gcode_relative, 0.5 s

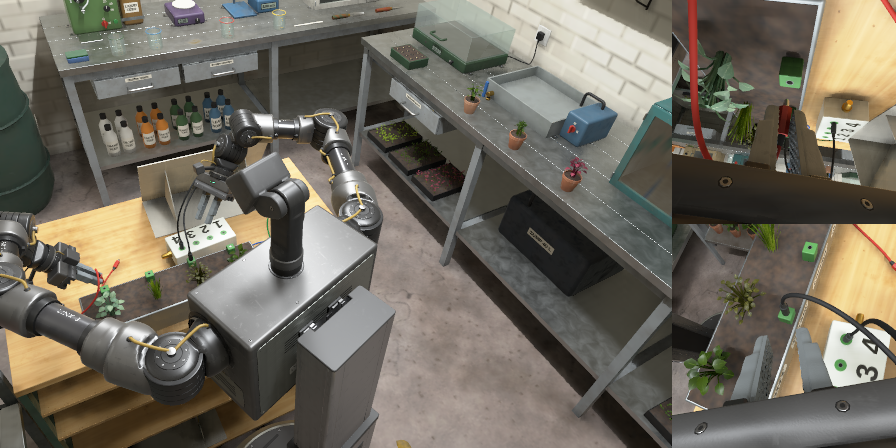R 510 -129 218, -12 64 -76, 98 19 0, 24. L 578 179 155, -32 -58 -75, 87 -49 0, 12. Base. Camera -425 475 1257, 44 -57 -69, -75 -66 7

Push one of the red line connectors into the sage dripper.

T1 G91 G1 X-0.4 Y-0.1 Z-0.2
T2 G91 G1 X0.5 Y0.2 Z-7.3 A0.0 B0.0 C0.0 S0.0
